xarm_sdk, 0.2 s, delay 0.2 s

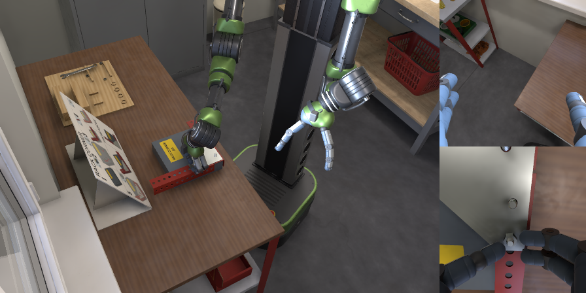R 557 -29 64, 0 2 -100, 23 97 2, 15, tips 0 -16 129, 12 16 130, -12 15 130. L 511 339 368, 62 16 -77, 12 -99 -11, 126, tips 0 75 145, 12 -74 147, -12 -74 147. Base. Camera 1267 600 1229, -54 -39 -74, -63 78 4
right.set_servo_cartesian([557.2, -28.6, 64.4, 178.9, 0.0, 166.8])
right.set_gripper_position(99)
right.move_thumb(0.0, -16.4, 129.0)
right.move_index(11.5, 15.6, 130.5)
right.move_middle(-11.5, 15.2, 130.4)
left.set_servo_cartesian([511.3, 338.6, 367.6, -172.1, -39.3, 2.1])
left.set_gripper_position(850)
left.move_thumb(0.0, 75.2, 145.4)
left.move_index(11.5, -74.1, 146.5)
left.move_middle(-11.5, -74.1, 146.5)
base.move(0.0, 0.0, 0.0)

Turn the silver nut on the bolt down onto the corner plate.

right.set_servo_cartesian([554.4, -25.9, 65.7, 180.0, 0.1, 213.2])
right.set_gripper_position(37)
right.move_thumb(0.0, -12.4, 129.1)
right.move_index(11.5, 11.1, 130.5)
right.move_middle(-11.5, 10.7, 130.4)
left.set_servo_cartesian([511.5, 338.6, 367.5, -172.1, -39.3, 2.1])
base.move(0.0, 0.1, 0.0)
